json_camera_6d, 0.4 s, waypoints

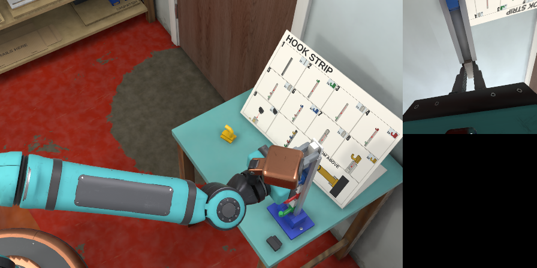R 224 39 1023, 84 -46 28, -54 -71 46, 16. Camera 1243, 0 -54 -84
{"arm": {"position": [0.224, 0.039, 1.023], "rotation": [0.012, 0.541, 0.841, -0.538, -0.705, 0.462], "gripper": 0.016}}

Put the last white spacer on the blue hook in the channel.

{"arm": {"position": [0.224, 0.049, 1.039], "rotation": [0.012, 0.541, 0.841, -0.539, -0.705, 0.461], "gripper": 0.000}}
